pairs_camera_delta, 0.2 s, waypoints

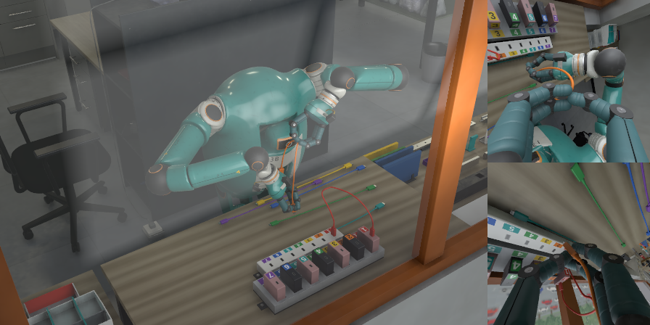R 159 139 1769, 52 64 57, 22 -74 63, 0, tips 0 -3 142, 12 12 147, -12 -1 142. L 160 -57 1699, -57 82 9, -76 -48 -44, 0, tips 0 7 130, 12 -4 131, -12 -3 130. Base. Camera 1233, -4 -83 -55

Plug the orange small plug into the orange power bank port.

R: position x=+0 y=+0 z=-1 rotation rx=+0.3 ry=+0.3 rz=+0.0 thumb thumb_x=+0 thumb_y=+32 thumb_z=-25 index index_x=+0 index_y=-33 index_z=-19 middle middle_x=+0 middle_y=-20 middle_z=-13 | L: position x=+1 y=+0 z=-1 thumb thumb_x=+0 thumb_y=-12 thumb_z=-9 index index_x=+0 index_y=+11 index_z=-6 middle middle_x=+0 middle_y=+9 middle_z=-6
